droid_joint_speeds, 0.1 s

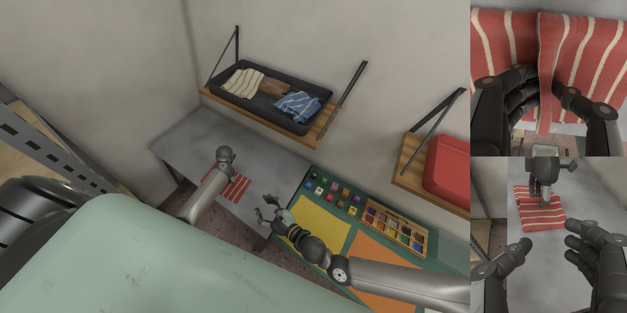R joints 50 43 -124 112 34 -15 119, 388 15 140, 47 77 -43, 88 -40 25, 40, tips 0 -30 145, 23 28 147, 0 28 147, -23 28 147. L joints 6 0 -6 83 28 -90 59, 490 235 17, -1 1 -100, -15 -99 -1, 11, tips 0 12 141, 23 -16 145, 0 -16 145, -23 -16 145. Torso joints 851. Base. Head 23 54. Camera 121 27 828, 53 23 -81, 39 -92 0

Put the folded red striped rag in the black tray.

[0.00, 0.00, 0.00, 0.00, 0.00, 0.00, 0.00, 0.68, 0.000, 0.000, 0.000, 0.000, 0.000, 0.000, 0.000, 0.000, 0.000, 0.000, 0.000, 0.000, 0.01, -0.01, 0.00, -0.01, 0.00, 0.01, 0.00, 0.92, 0.000, 0.014, 0.016, 0.000, 0.000, 0.000, 0.000, 0.000, 0.000, 0.000, 0.000, 0.000, 0.000, 0.000, 0.000, 0.00, 0.00, 0.00]
